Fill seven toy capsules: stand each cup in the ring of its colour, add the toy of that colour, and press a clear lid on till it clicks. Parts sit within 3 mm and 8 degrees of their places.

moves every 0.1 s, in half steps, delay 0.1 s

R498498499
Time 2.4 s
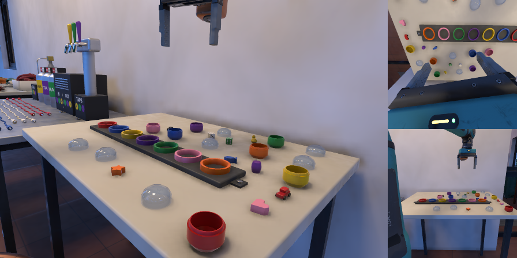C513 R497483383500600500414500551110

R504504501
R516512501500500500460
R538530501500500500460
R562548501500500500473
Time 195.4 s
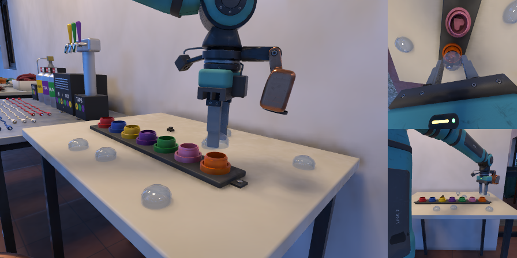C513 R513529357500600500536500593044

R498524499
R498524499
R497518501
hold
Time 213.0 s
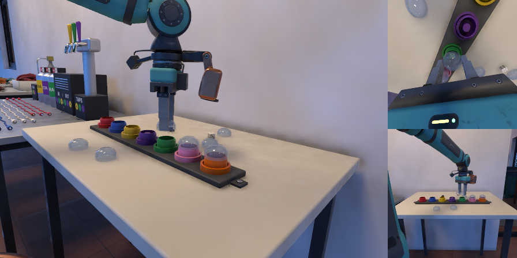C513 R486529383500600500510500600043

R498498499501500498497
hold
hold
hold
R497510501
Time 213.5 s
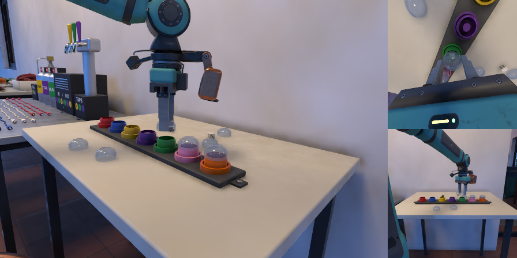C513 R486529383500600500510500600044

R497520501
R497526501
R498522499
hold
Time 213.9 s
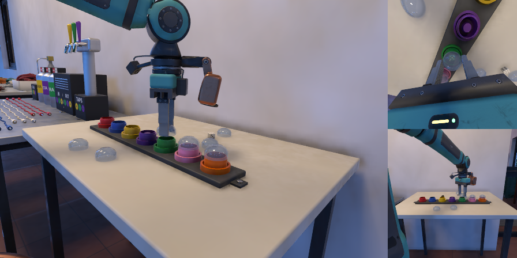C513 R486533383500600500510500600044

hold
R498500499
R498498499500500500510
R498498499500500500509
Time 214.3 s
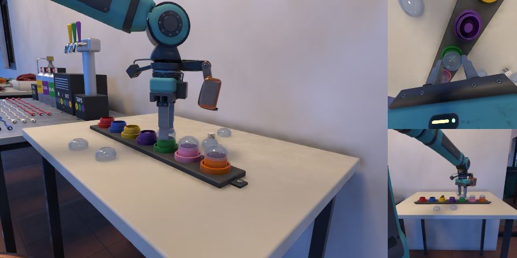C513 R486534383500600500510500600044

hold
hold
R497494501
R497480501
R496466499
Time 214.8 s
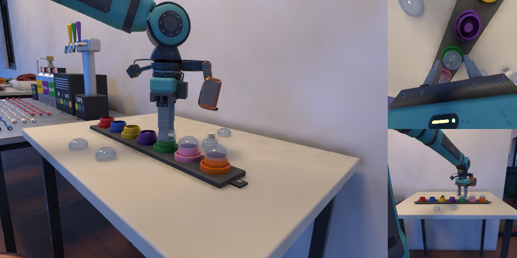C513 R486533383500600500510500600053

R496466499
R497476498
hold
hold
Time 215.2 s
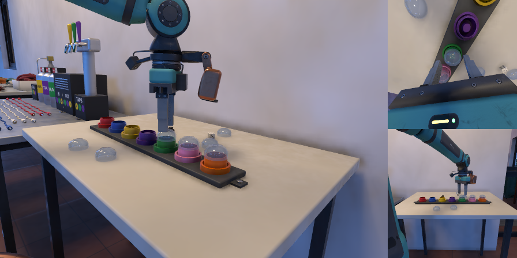C513 R486529383500600500510500600053

hold
R497498501500500500463
hold
hold
hold
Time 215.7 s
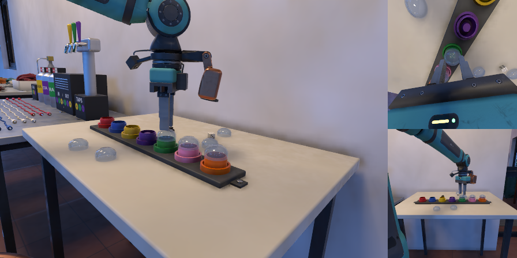C513 R486529383500600500510500600016

R498500499
R498508499
R498516499
R497520501
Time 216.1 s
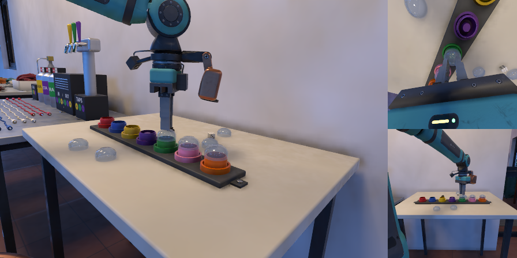C513 R486530383500600500510500600016

R497524501
R497530501
R498532499
hold
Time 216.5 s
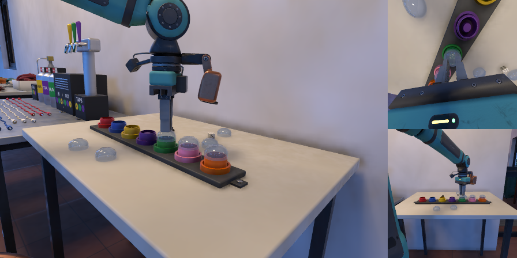C513 R486530383501600500510500600016

hold
hold
R496506499
R497484501
R507470504
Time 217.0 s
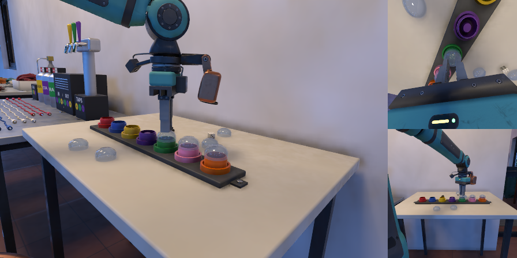C513 R486530383500600500510500600016

R520462513
R551466532
R581480552500500500540
R607494567500500500540
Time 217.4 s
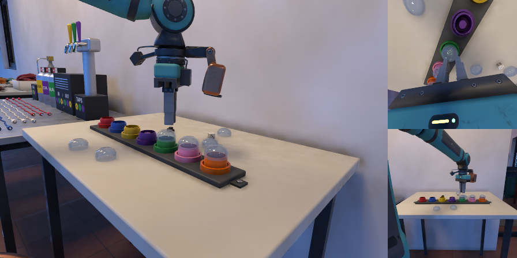C513 R491525387500600500510500600016

R614508571500500500537
R599528561
R574548547
R543552529
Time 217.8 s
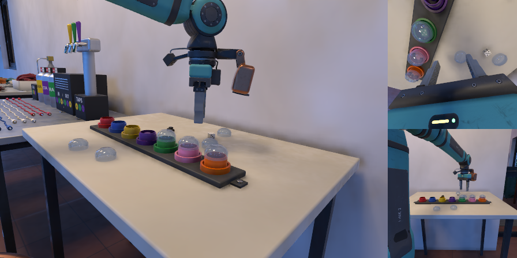C513 R509528398500600500510500600063

R517544514
R502524504
R498510499
hold
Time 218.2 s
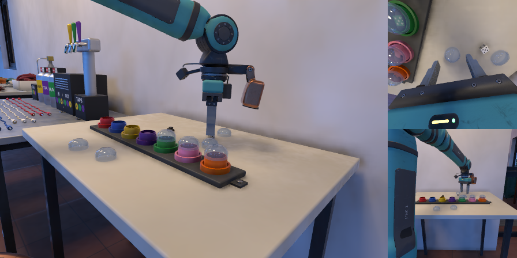C513 R513535400500600500510500600063

hold
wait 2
R497506501
R497516501
R497532501
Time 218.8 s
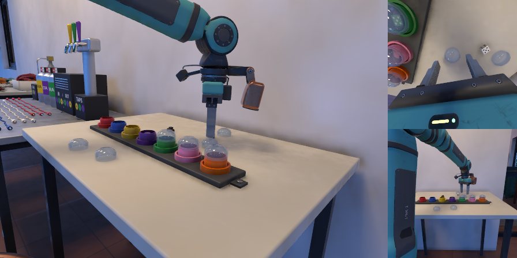C513 R513535400500600500510500600063

R498542499
R497538498
R498528499
hold
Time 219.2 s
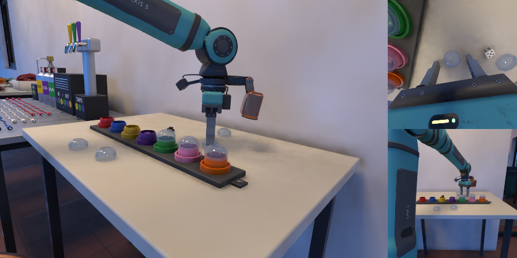C513 R513542400500600500510500600063

R497504501500500500478
R496500499
hold
R498500499
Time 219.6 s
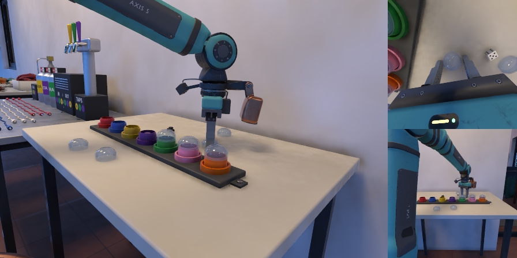C513 R513544400500600500510500600044

R498498499
R498486499500500500497
R496468499
R485438497
R469414496
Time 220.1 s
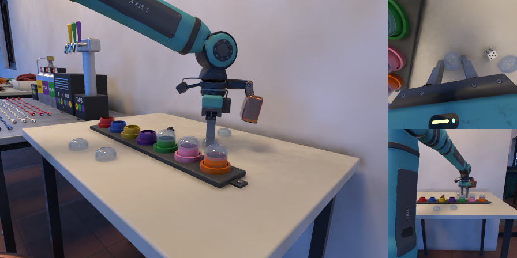C513 R513541400500600500510500600043

R441408494
R416420492
R391444490
R379466487
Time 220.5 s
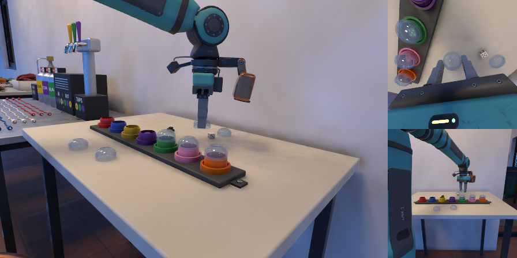C513 R505529400500600500510500600043

R374484488
R375494489
R387504489
R406510490
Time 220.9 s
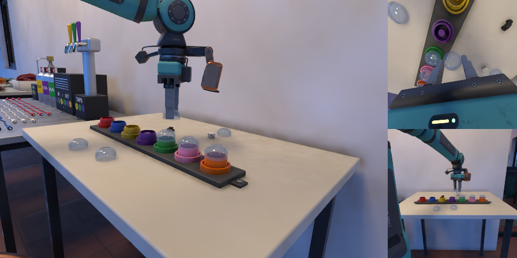C513 R485525398500600500510500600043

R437518494
R466520497
R488516499
hold
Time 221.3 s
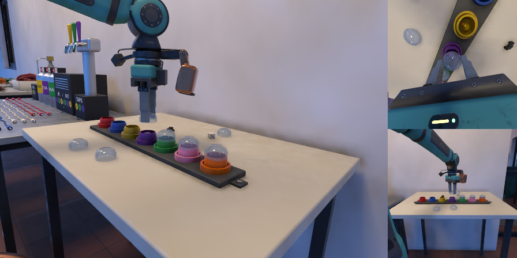C513 R473528396500600500510500600043

hold
hold
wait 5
R497510498500500500505
R497520498
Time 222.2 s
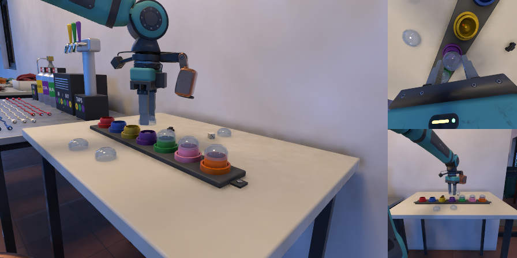C513 R473529397500600500510500600044

R499526497
R498522499
hold
R498506499
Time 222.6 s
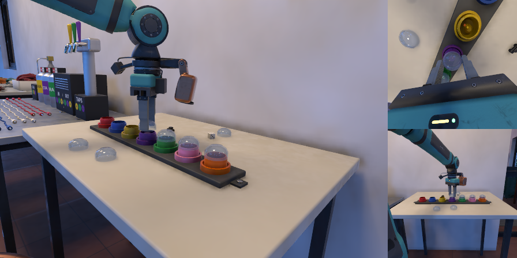C513 R473533396500600500510500600044

R498500499
R498500499500500500510
R498498499500500500509
hold
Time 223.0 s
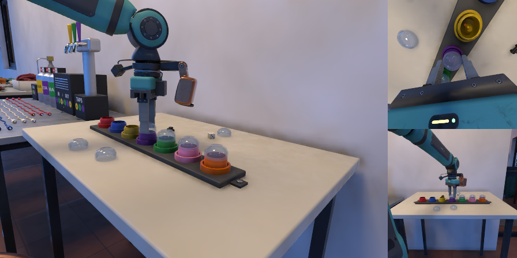C513 R473534396500600500510500600050

hold
R498494499
R498480499
R497466501
R496466499
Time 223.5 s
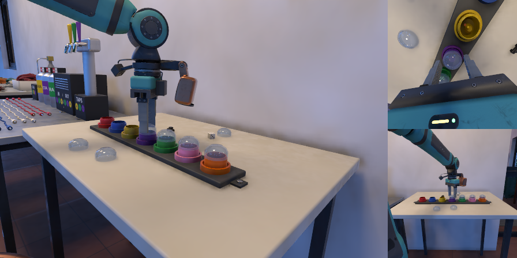C513 R473532396500600500510500600053

R497476501
R498488499
hold
hold
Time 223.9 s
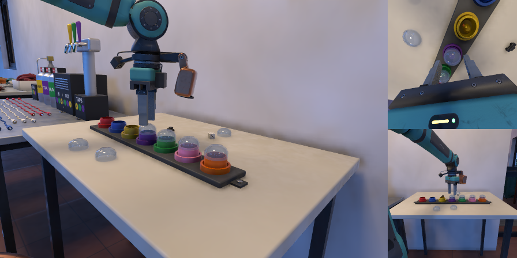C513 R473529396500600500510500600053

R497498498501500498463
hold
hold
hold
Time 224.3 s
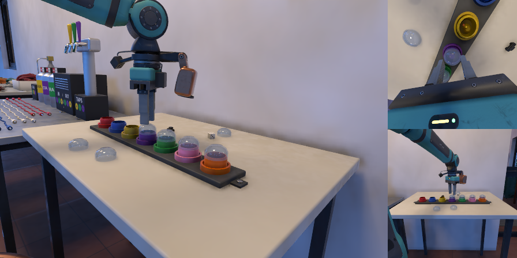C513 R473529396500600500510500600028

hold
R498504499
R498512499
R498520499
R498522499
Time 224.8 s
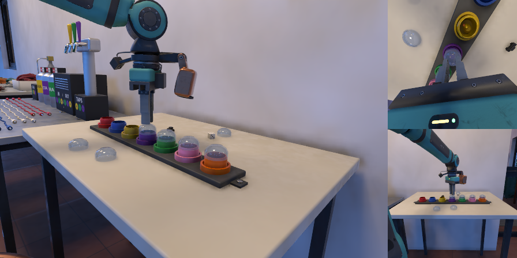C513 R472530396500600500510500600016

R498526499
R500530500
hold
R497530501499500502500
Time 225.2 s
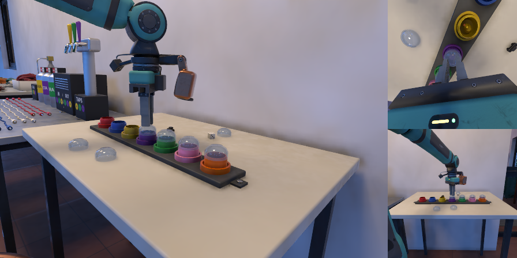C513 R473530396501600501510499600016

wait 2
R498506499
R497484498
R491470492
R480462479
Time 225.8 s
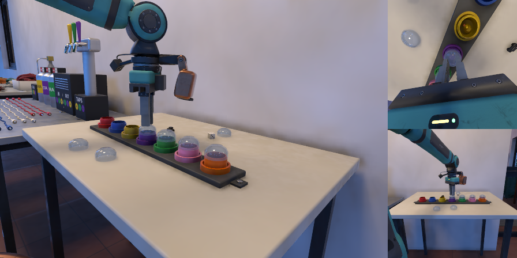C513 R473530396500600500510500600016

R458468451
R439480426500500500540
R425496407500500500540
R421508402500500500539
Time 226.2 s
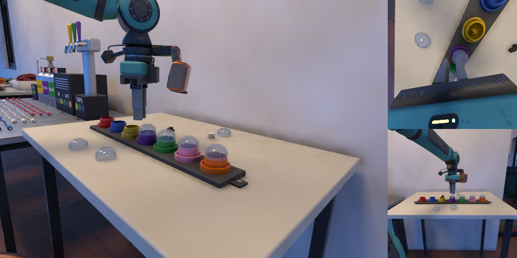C513 R466525388500600500510500600035

R431530416
R448548437
R470552463
R486542481
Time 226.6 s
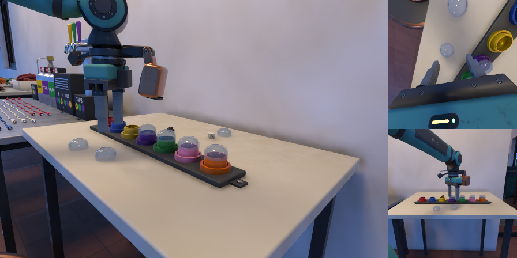C513 R456529376500600501510499600063

R496524492
hold
hold
hold
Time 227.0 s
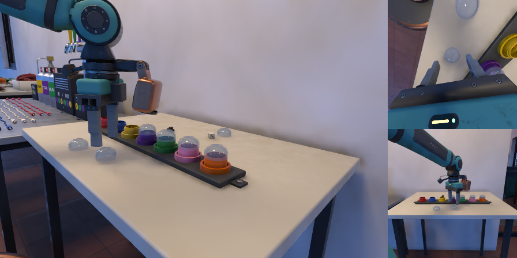C513 R454535373500600500510500600063

hold
hold
hold
R500500500
R501500498
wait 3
R497506498
R497518498
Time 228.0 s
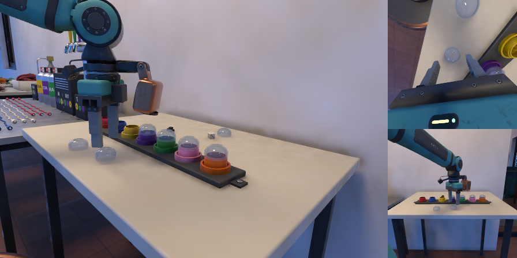C513 R455535373500600500510500600063

R496532499
R498542499
R498538499
R498528499
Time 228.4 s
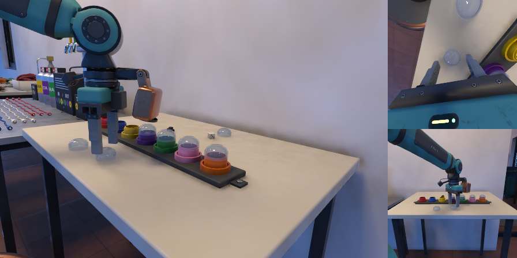C513 R454540373500600500510500600063

hold
R498506499500500500478
hold
hold
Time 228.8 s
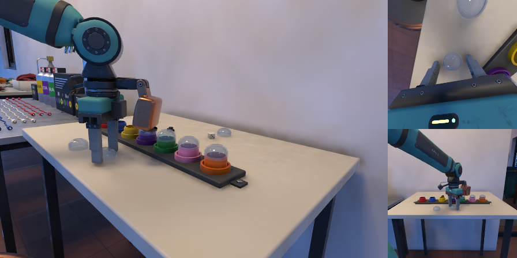C513 R454544373500600500510500600053

R498500499
R498498499500500500497
R498484499
R499462502
R502428516
